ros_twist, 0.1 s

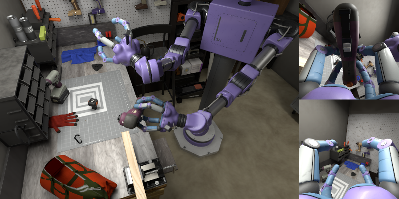R 701 -420 528, -24 -96 16, -79 10 -60, 113, tips 0 -66 179, 66 0 178, 0 67 179, -65 0 178. L 828 -186 295, 33 -94 8, 21 15 97, 62, tips 0 41 176, 38 -8 176, 3 -40 177, -38 5 176. Camera 1254 137 948, -58 -35 -74, -53 85 1

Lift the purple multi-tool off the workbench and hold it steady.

right_twist: {linear: {x: -0.070, y: -0.073, z: 0.016}, angular: {x: -0.68, y: 0.41, z: -0.52}}
right_gripper: {position: 0.113}
right_thumb: {thumb_x: 0.000, thumb_y: 0.000, thumb_z: 0.000}
right_index: {index_x: 0.000, index_y: 0.000, index_z: 0.000}
right_middle: {middle_x: 0.000, middle_y: 0.000, middle_z: 0.000}
right_ring: {ring_x: 0.000, ring_y: 0.000, ring_z: 0.000}
left_twist: {linear: {x: 0.000, y: 0.000, z: 0.000}, angular: {x: 0.00, y: 0.00, z: 0.00}}
left_gripper: {position: 0.047}
left_thumb: {thumb_x: 0.000, thumb_y: 0.000, thumb_z: 0.000}
left_index: {index_x: 0.000, index_y: 0.000, index_z: 0.000}
left_middle: {middle_x: 0.000, middle_y: 0.000, middle_z: 0.000}
left_ring: {ring_x: 0.000, ring_y: 0.000, ring_z: 0.000}
